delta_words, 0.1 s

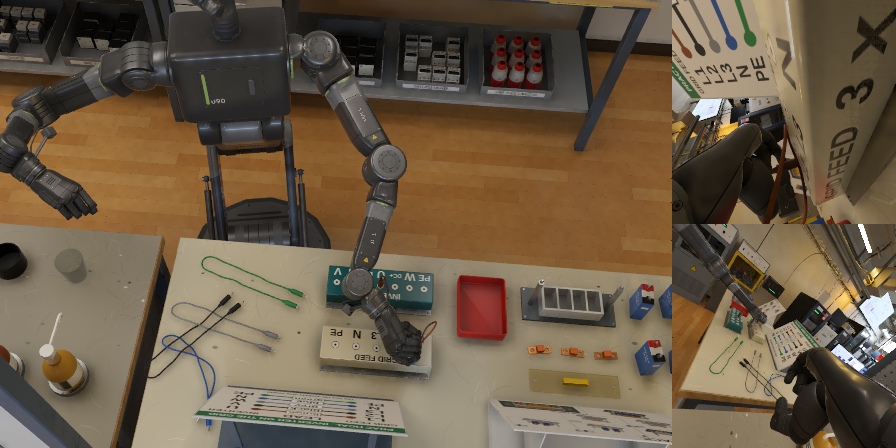R -571 1464 940, 36 91 -21, 79 -42 -45, 10, tips 17 29 106, 17 65 108, 7 43 74, -10 40 66, -21 39 60. L 223 1644 675, 90 41 -12, 12 3 99, 2, tips 16 -35 106, 18 -58 108, 6 -45 62, -10 -43 56, -22 -42 51. Base. Camera 1716, 1 85 53, 100 -1 0

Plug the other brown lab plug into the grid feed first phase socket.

R right 0 tipaway 0 close 1i500500500m500500500r500500500l500500500 L down 1 open 2t501502500i500498500m500501501r500501500l500500500 B500500500
